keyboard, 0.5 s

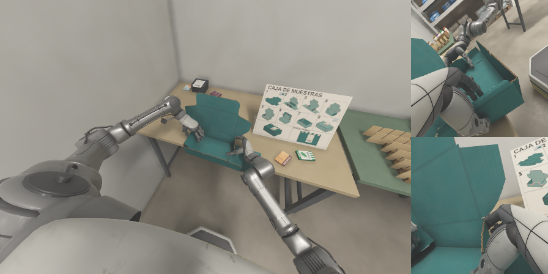R 142 622 479, -71 53 46, 37 -27 89, 100, tips 9 -5 134, 26 110 136, 7 111 135, -12 111 132. L -76 609 515, 3 100 -1, -93 3 37, 46, tips 15 -25 133, 25 -86 135, 6 -88 135, -11 -84 132. Base. Camera 1439, 0 76 65, 100 0 0

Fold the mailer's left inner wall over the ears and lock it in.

R> index -1 6 -3 L> r7 w1 x15 ring 0 -1 0
